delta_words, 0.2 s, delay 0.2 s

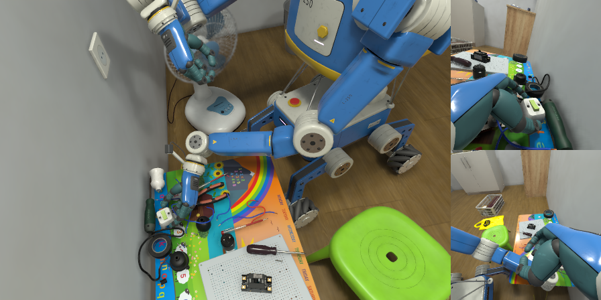R -66 389 550, 67 72 16, -10 31 -94, 4, tips 18 34 106, 18 61 108, 6 44 74. L -248 740 378, -73 58 -37, -45 0 89, 38, tips 15 -10 125, 15 -83 126, 6 -43 75. Base. Camera 950, -9 77 63, 99 11 0

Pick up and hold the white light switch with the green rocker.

R open 1t500500500i499500500m500500500 L right 0 close 8t500494500i500507500m500500500 B500500500
